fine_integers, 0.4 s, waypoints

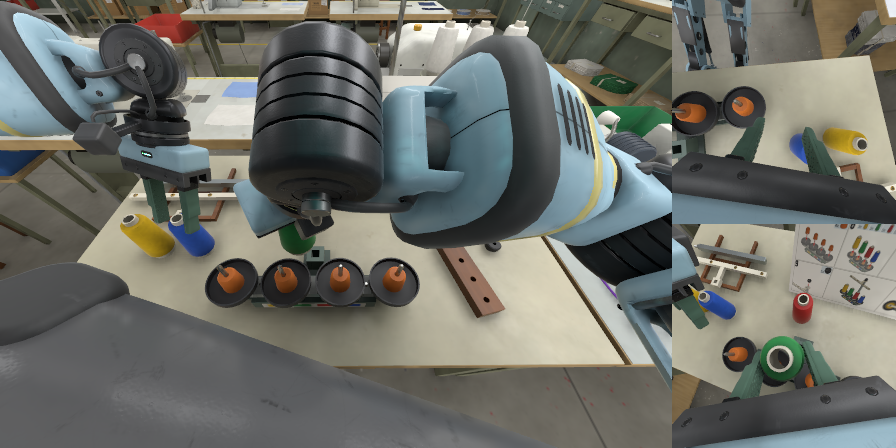R 388 141 972, 34 37 -86, 74 -68 0, 51. L 348 334 934, -47 3 -88, 6 100 0, 52. Base. Head 17 53. Camera 210 22 1220, 57 17 -80, 29 -96 0
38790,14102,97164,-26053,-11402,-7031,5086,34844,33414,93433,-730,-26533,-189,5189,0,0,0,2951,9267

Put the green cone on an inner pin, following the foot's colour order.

34013,15716,97954,-26078,-11406,-6902,3540,37572,39305,91519,324,-29247,-47,5189,-2,-7,-1,2949,9267
